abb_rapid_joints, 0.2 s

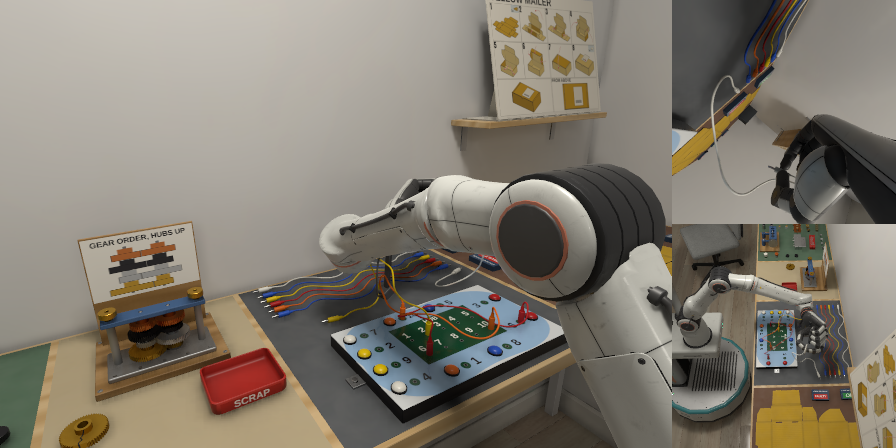R joints 2 31 84 -131 102 -9, 655 -305 176, -49 -86 13, 87 -49 1, 0, tips 25 53 155, 26 77 157, 9 62 94, -14 59 85, -31 58 76. Torso joints 296. Base. Camera 90 313 419, 84 -44 -31, -48 -88 -3
MoveAbsJ [1.5,31.2,84.2,-131.4,101.8,-9.4], vmax, fine, tool0;
g_MoveTo 0.0;
Set_thumb [25.2,52.7,154.8];
Set_index [26.4,76.8,156.6];
Set_middle [9.0,62.3,94.5];
Set_ring [-14.5,59.4,84.5];
Set_little [-30.8,57.7,76.2];
Set_torso [295.8];
Set_base [0.0,0.0,0.0];

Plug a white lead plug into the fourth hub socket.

MoveAbsJ [3.6,29.9,85.5,-130.6,99.0,-7.9], vmax, fine, tool0;
Set_thumb [24.8,56.0,153.9];
Set_index [26.3,73.6,155.1];
Set_middle [9.0,62.4,94.8];
Set_ring [-14.6,59.4,84.8];
Set_little [-29.9,57.9,75.7];
Set_base [-0.1,0.1,0.0];
